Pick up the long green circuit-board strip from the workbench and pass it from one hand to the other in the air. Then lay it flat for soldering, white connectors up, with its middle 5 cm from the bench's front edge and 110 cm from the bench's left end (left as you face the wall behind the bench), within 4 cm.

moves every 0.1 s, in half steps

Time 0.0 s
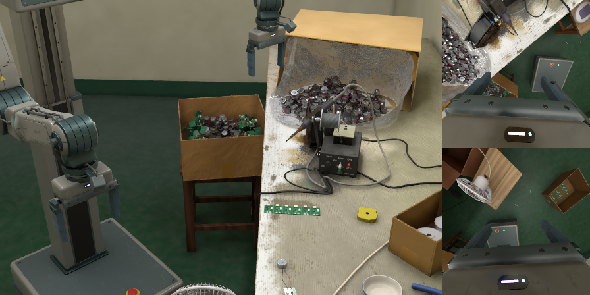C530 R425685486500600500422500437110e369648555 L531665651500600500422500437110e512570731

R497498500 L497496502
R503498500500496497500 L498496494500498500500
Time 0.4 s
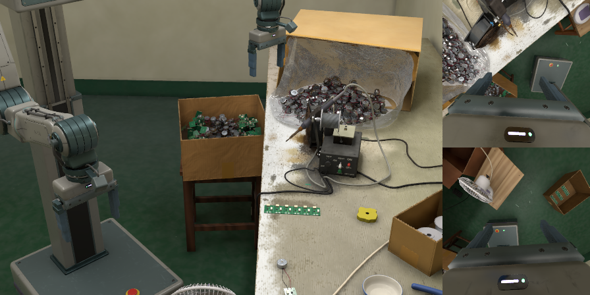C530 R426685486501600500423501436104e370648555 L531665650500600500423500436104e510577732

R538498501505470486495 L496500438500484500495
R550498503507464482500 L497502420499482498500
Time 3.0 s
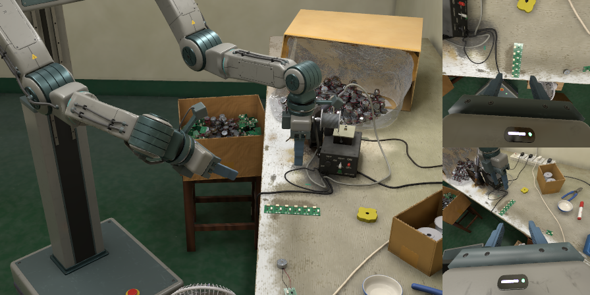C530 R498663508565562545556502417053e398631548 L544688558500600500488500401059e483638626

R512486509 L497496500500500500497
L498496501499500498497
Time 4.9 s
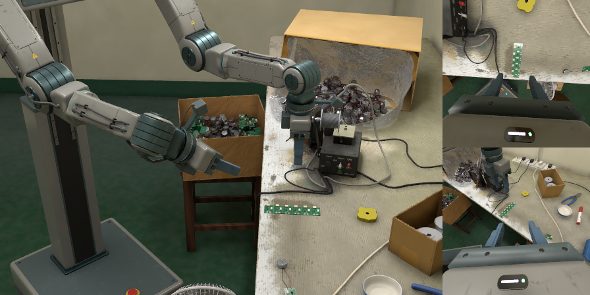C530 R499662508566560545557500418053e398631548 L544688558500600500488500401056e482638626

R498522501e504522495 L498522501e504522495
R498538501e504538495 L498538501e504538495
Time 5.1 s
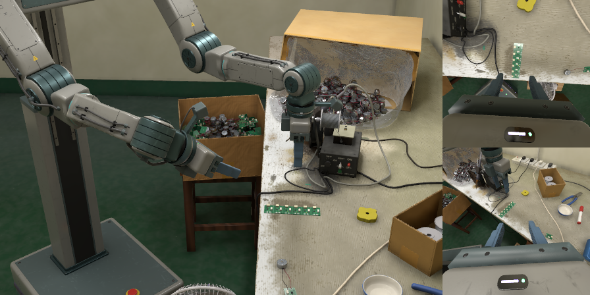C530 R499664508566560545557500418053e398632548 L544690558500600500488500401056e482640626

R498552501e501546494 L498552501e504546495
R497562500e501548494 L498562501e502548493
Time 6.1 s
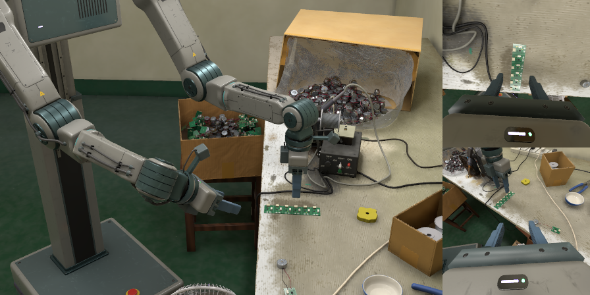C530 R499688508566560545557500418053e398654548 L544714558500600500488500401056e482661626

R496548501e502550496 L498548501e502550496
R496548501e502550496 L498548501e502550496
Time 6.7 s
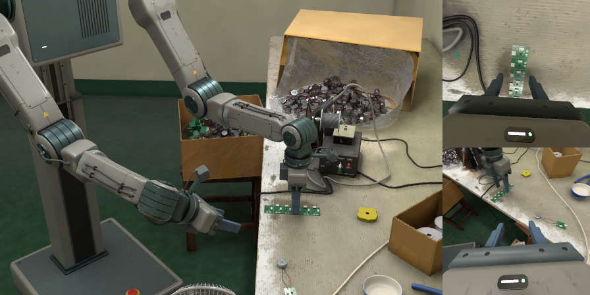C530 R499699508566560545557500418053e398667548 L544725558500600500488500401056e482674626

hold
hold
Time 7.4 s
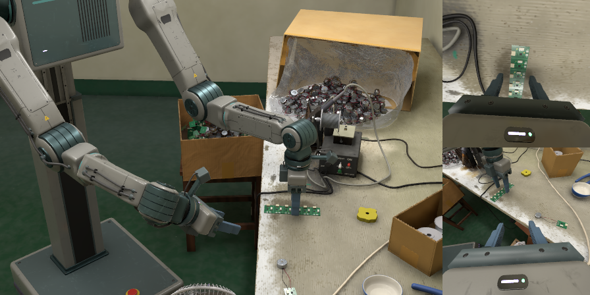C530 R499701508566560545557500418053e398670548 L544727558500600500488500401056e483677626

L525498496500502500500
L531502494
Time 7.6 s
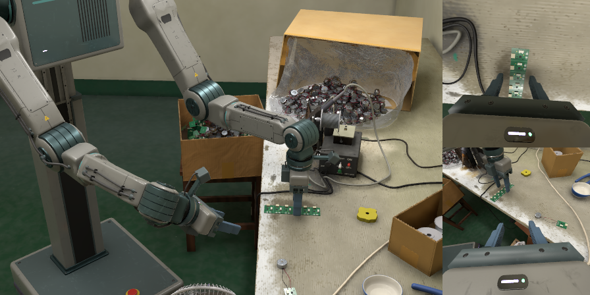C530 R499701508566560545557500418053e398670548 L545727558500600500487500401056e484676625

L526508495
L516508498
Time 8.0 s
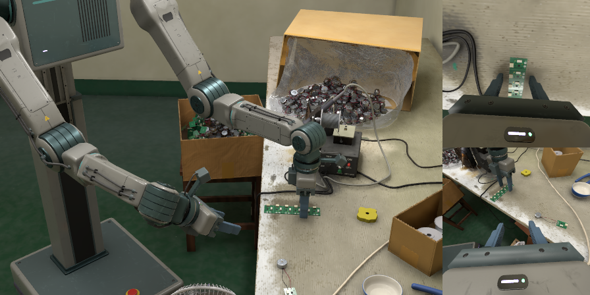C530 R499701508566560545557500418053e398670548 L549728557500600500487500401056e487673623

hold
hold
hold
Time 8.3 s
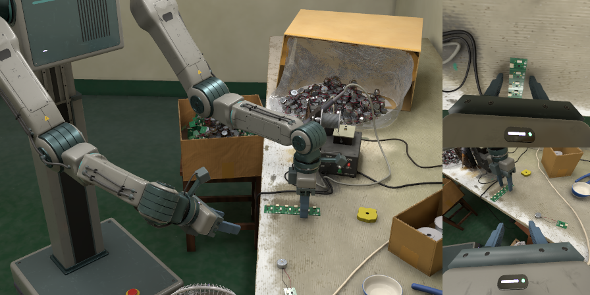C530 R499701508566560545557500418053e398670548 L549728557500600500487500401056e487673623

L498502501
L498504501502500499500
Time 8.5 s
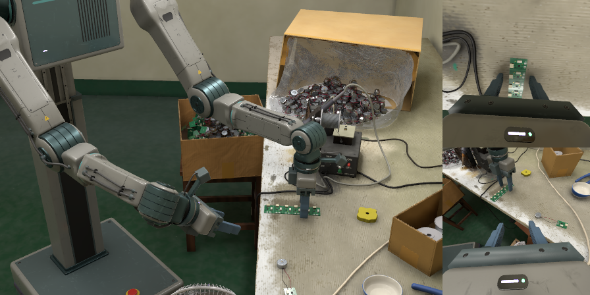C530 R499701508566560545557500418053e398670548 L549728557500600500487500401056e487673623

L497506500
L497506500
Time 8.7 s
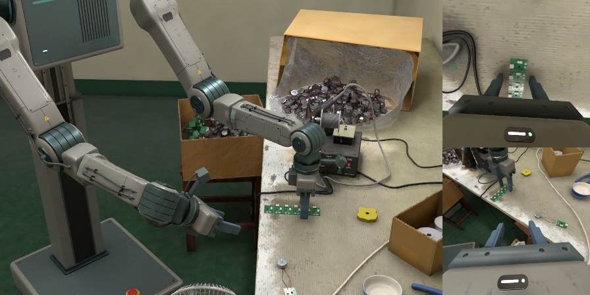C530 R499701508566560545557500418053e398670548 L549729557500600500487500401056e487673623

L498496501
hold
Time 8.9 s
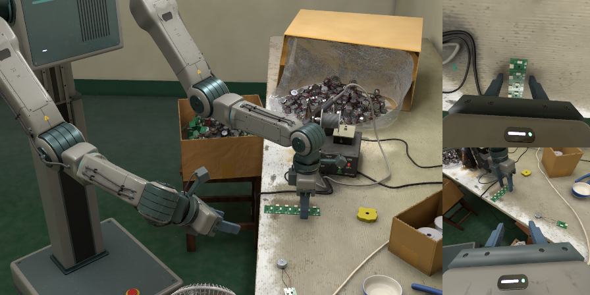C530 R499701508566560545557500418053e398670548 L549729557500600500487500401056e487673623

hold
hold
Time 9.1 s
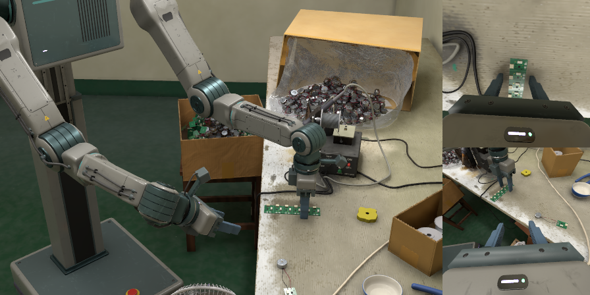C530 R499701508566560545557500418053e398670548 L549729557500600501487501401056e487673623

hold
hold
L497496500500500500477
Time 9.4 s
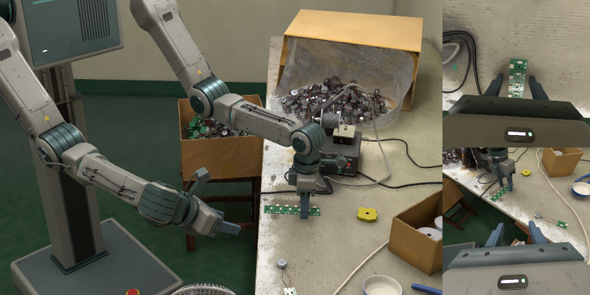C530 R499701508566560545557500418053e398670548 L549729557500600501487501401056e487673623

hold
hold
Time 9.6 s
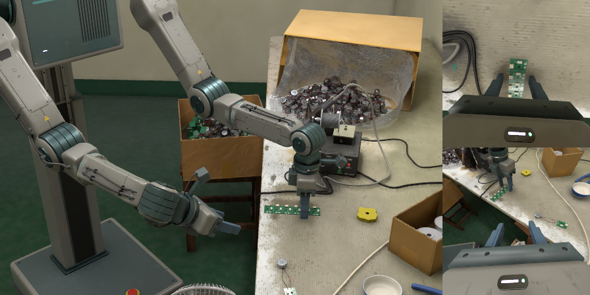C530 R499701508566560545557500418053e398670548 L549729557500600501487501401044e487673623

hold
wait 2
L496498498
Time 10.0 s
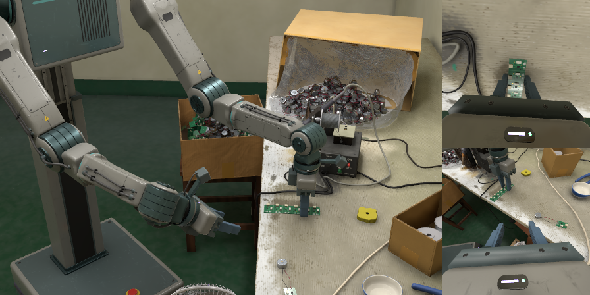C530 R499701508566560545557500418053e398670548 L549729557500600501487501401035e487673623

L486498481499494498500
L476498458499486498500
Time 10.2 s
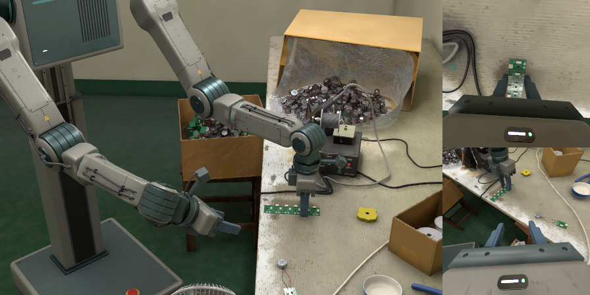C530 R499701508566560545557500418053e398670548 L549729556500600500487501401035e486673622

L463498433497476500500
L454498415500470500500
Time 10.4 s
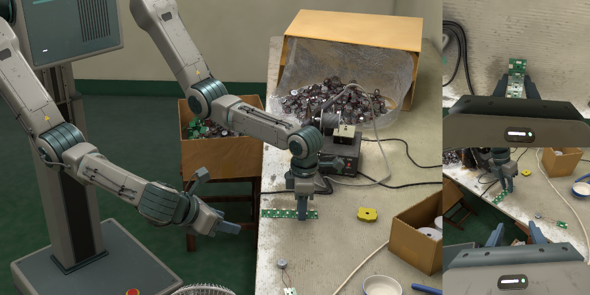C530 R499701508566560545557500418053e398670548 L546729551500600500493500400035e485672619

L448498404500466500500
L443498400500466500500
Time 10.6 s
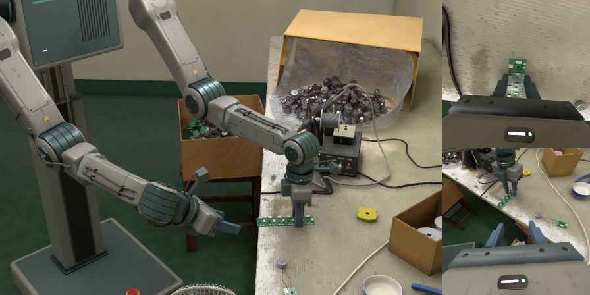C530 R499701508566560545557500418053e398670548 L543729544500600500503500400035e483669613

L443498400500466500500
R498498501 L445498403499468498500
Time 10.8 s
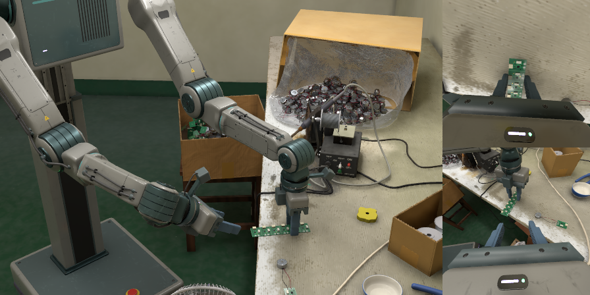C530 R499701508566560545557500418053e398670548 L538729535500600500513500401035e482665606

R501506504500504497500 L453498417499472498500
R506518508502508496500 L463498437500478500523
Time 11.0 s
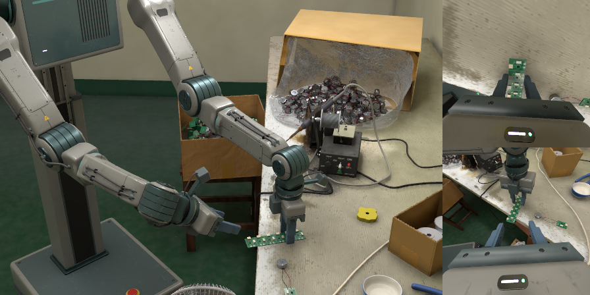C530 R499701508566560545556500417053e398670548 L534729528501600500522500402035e480661600

R511534512504512492500 L478498464
R515544516504516489500 L488494484498494501500
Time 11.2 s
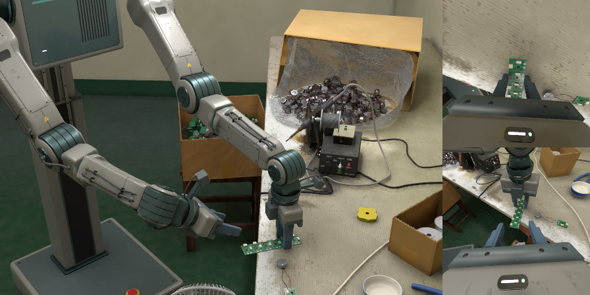C530 R500703509569558543554500416053e398671550 L532729523500600501527500404035e480657597

R517556520506520488500 L496476495
R517562522506524488500 L502452499
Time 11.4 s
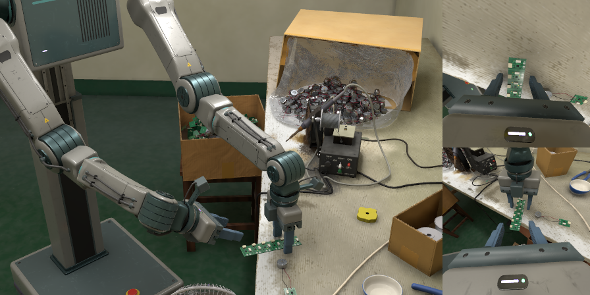C530 R501708510573555540549499413053e396673552 L531728523500600500527500404058e480657597

R514566522506526488500 L512422493
R508564521504528489500 L525402486
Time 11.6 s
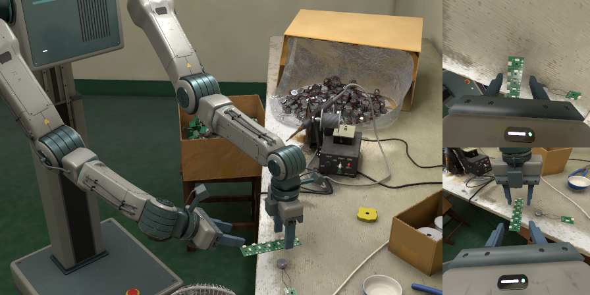C530 R503714512577552536543499410053e395676555 L532723522500600500527500404058e480658597

R505558516503526490500 L536392478
R501550514502522493500 L539396476
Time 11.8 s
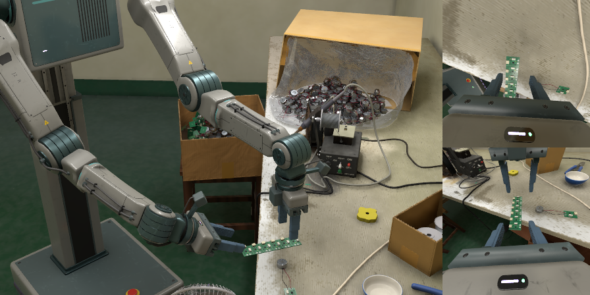C530 R503719514581549530535499406053e393678559 L535714520500600499527499404058e482654595

R500538510502516496500 L533414480
R499526508502512496500 L525434486
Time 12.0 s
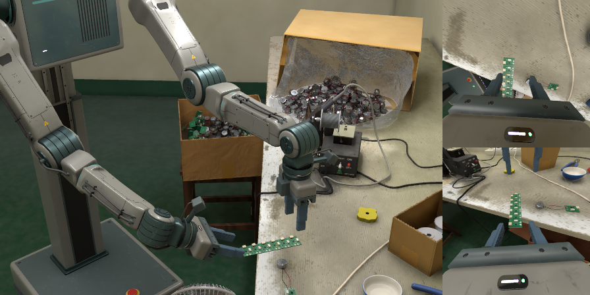C530 R503723515584548526530500405053e392679561 L538706518500600499527499404058e485649593

L512460493
R498504504
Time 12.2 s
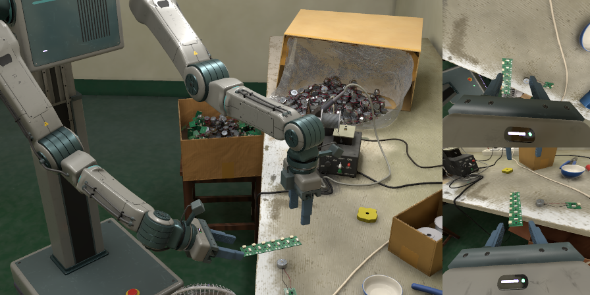C530 R504725515585547525528500404053e392680563 L540703517500600500527500404058e486646591

hold
hold
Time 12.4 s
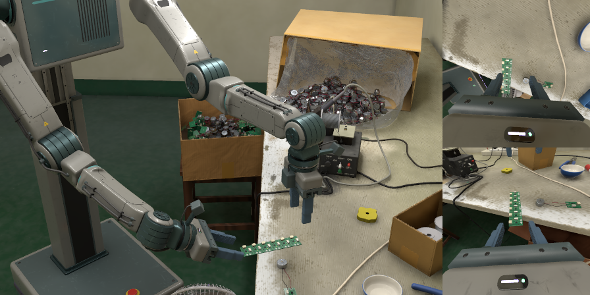C530 R504725515585547524527500404053e392680563 L540702517500600500527500404058e487645591

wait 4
R500496500 L497496502
hold
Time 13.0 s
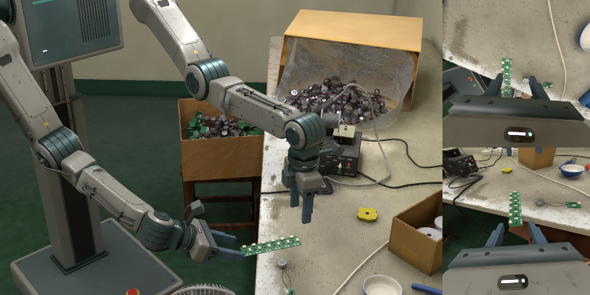C530 R504725515585547524527500404053e392680563 L540702517500600500527500404058e487645591

hold
hold
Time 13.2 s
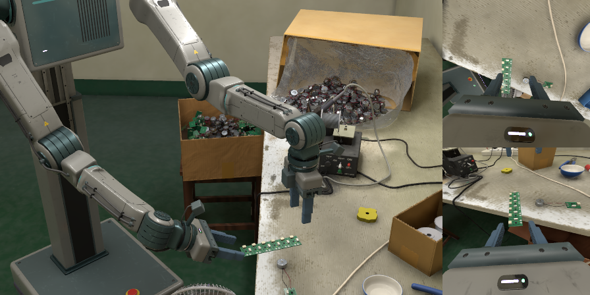C530 R504725515585547524527500404053e392680562 L540702517500600500527500404058e487645591

R513502508500502500500
R528508514
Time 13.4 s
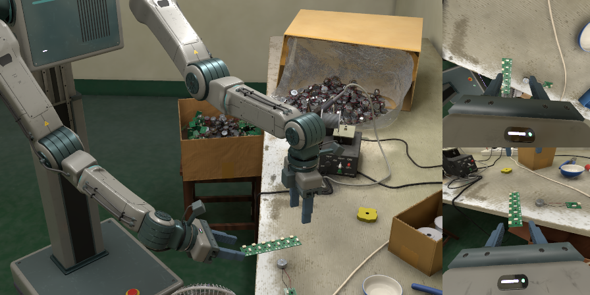C530 R505725515585547524527500404053e392680562 L540702517500600500527500404058e487645591

R538510517
R535510514
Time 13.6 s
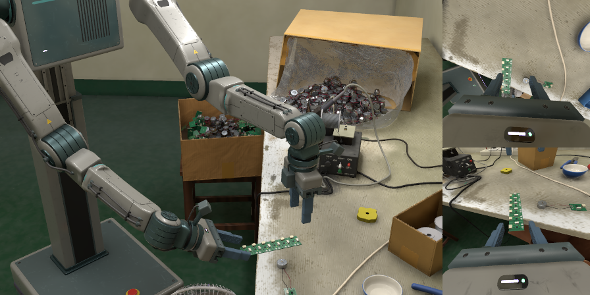C530 R508727517585547524527500404053e395678562 L540702517500600500527500404058e487645591

R522504509
hold
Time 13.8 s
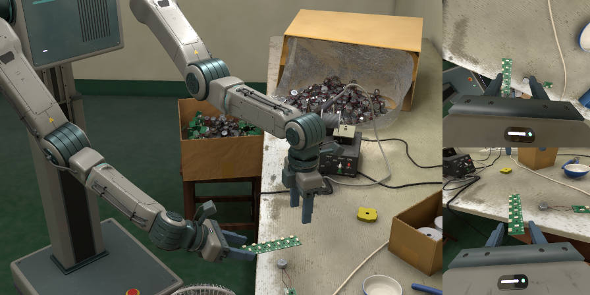C530 R510728517585547523527500404053e397677561 L540702517500600500527500404058e487645591

hold
R498496501500500500460
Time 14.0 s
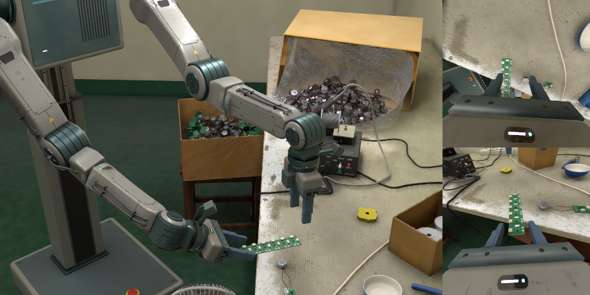C530 R510727518585547523527500404053e397677561 L540702517500600500527500404058e487645591

R498496501500500500460
R498498501500500500460
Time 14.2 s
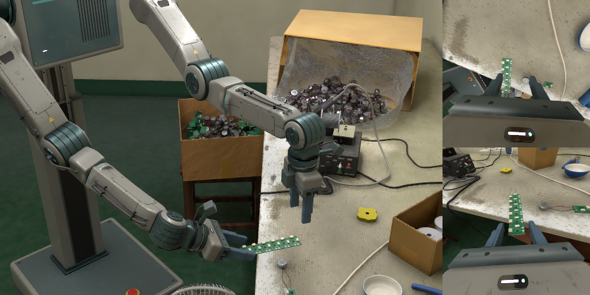C530 R511727518585547523527500404048e397677561 L540702517500600500527500404058e487645591

hold
R498496501500500500463
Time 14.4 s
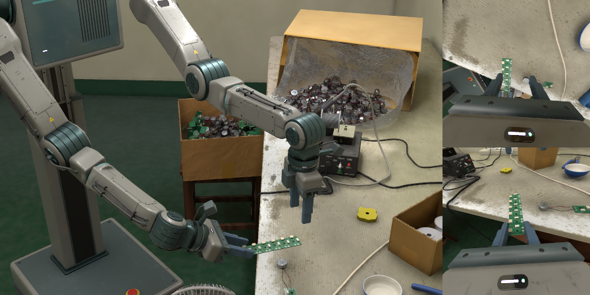C530 R511727518585547523527500404034e397677561 L540702517500600500527500404058e487645591

hold
R500494500
R502482496
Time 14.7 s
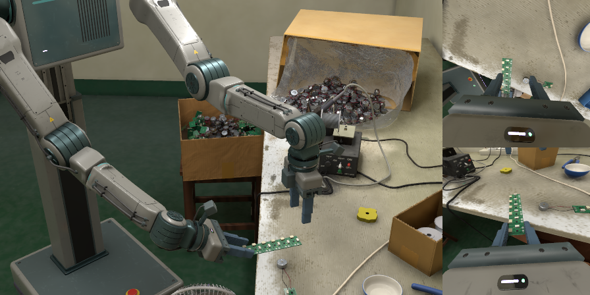C530 R511727517585547523527500404034e397677561 L540702517500600500527500404058e487645591

R504464489
R508442481
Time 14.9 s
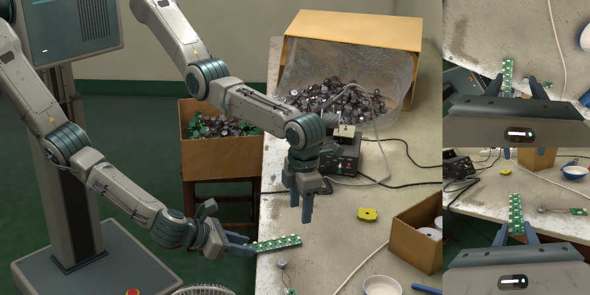C530 R511724516585547523526500404034e397676561 L540702517500600500527500404058e487645591

R510428477
R514422475
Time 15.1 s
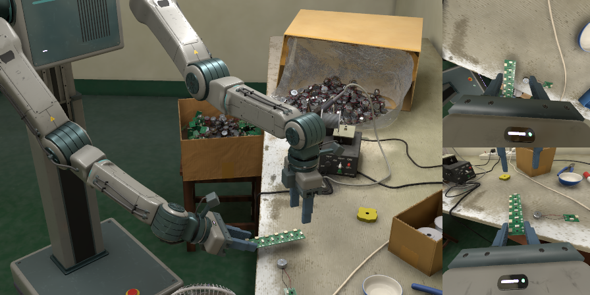C530 R512720515585547523527500404034e398676560 L540702517500600500527500404058e487645591

R512424476
R512434479
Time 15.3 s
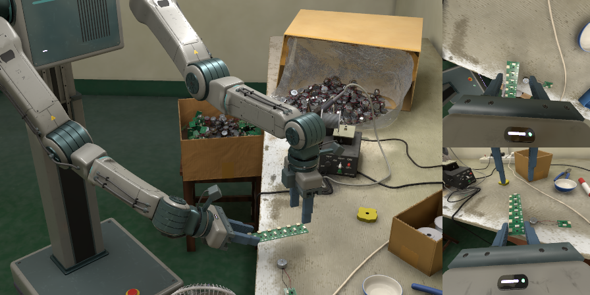C530 R514713512585547523527500404034e399674559 L540702517500600500527500404058e487645591

R508448484
R504468492
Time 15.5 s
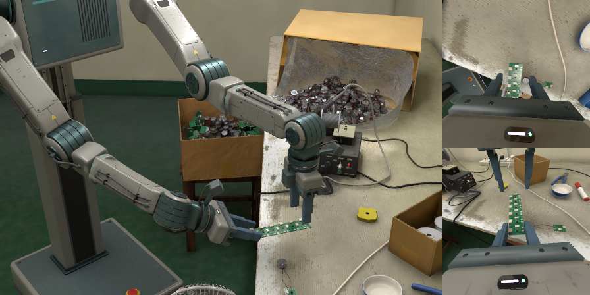C530 R515709511585547523527500404034e400673558 L540702517500600500527500404058e487645591

hold
R498492501
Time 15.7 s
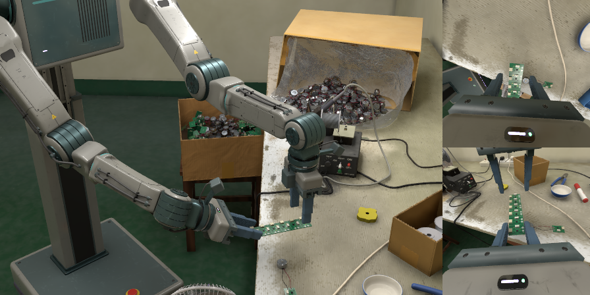C530 R515708510585547523527500404034e400673558 L540702517500600500527500404058e487645591

hold
hold
hold
